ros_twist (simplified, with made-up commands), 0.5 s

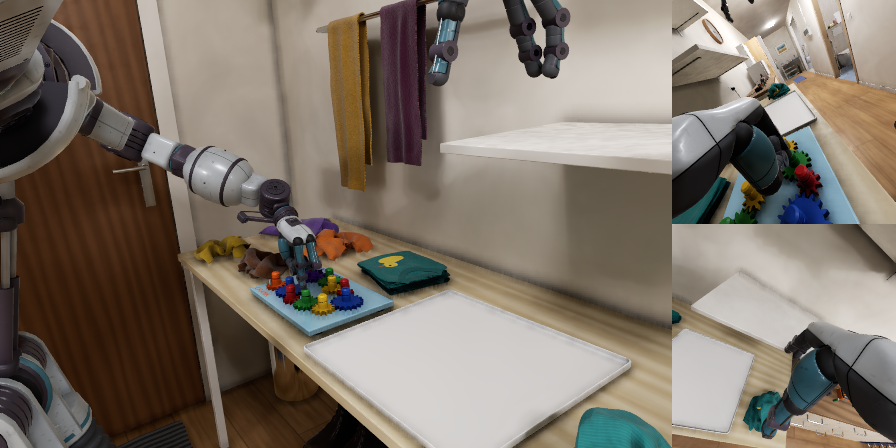R 564 -353 525, 0 0 -100, 100 0 0, 119, tips 21 -14 152, 30 130 154, 6 130 155. L 485 226 78, -2 -35 -94, -22 92 -34, 0, tips 30 -54 100, 26 -58 153, 9 -54 93. Camera 165 -845 518, 35 90 -26, 92 -38 -8

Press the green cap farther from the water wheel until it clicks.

right_twist: {linear: {x: 0.000, y: 0.000, z: 0.000}, angular: {x: 0.00, y: 0.00, z: 0.00}}
right_gripper: {position: 0.119}
right_thumb: {thumb_x: 0.000, thumb_y: 0.000, thumb_z: 0.000}
right_index: {index_x: 0.000, index_y: 0.000, index_z: 0.000}
right_middle: {middle_x: 0.000, middle_y: 0.000, middle_z: 0.000}
left_twist: {linear: {x: 0.001, y: -0.001, z: -0.008}, angular: {x: 0.00, y: 0.00, z: 0.00}}
left_gripper: {position: 0.000}
left_thumb: {thumb_x: 0.000, thumb_y: 0.000, thumb_z: 0.000}
left_index: {index_x: -0.001, index_y: -0.005, index_z: 0.001}
left_middle: {middle_x: 0.000, middle_y: 0.000, middle_z: 0.000}
